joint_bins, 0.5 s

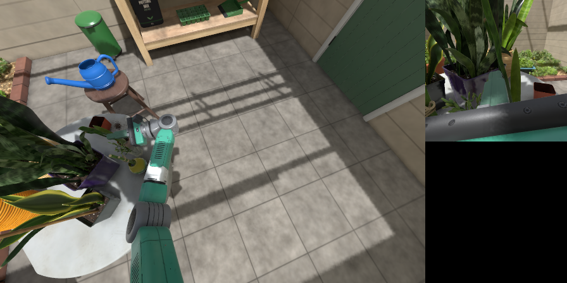R joints 127 -43 -114 63 54 -109 74, 452 409 713, -31 95 7, 93 28 21, 0. Torso joints 13. Camera 256 3 1221, 36 2 -93, 5 -100 0

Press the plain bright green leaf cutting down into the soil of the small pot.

129 128 128 126 127 129 126 0 128
